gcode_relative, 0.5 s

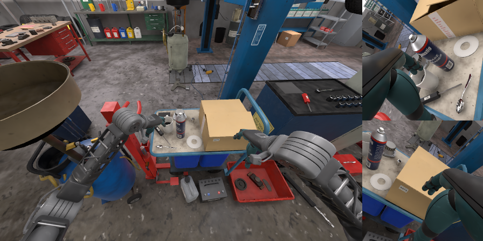R 451 -237 1054, 0 1 -100, 100 1 0, 96, tips 15 -13 123, 24 106 124, 7 106 125, -10 40 66. L 596 134 974, 13 15 -98, -76 65 0, 96, tips 15 13 123, 24 -106 124, 6 -106 125, -10 -40 66. Base. Head 0 50. Camera 237 0 1487, 64 0 -77, 0 -100 0

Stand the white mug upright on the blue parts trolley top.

T2 G91 G1 X-104.0 Y34.3 Z34.5
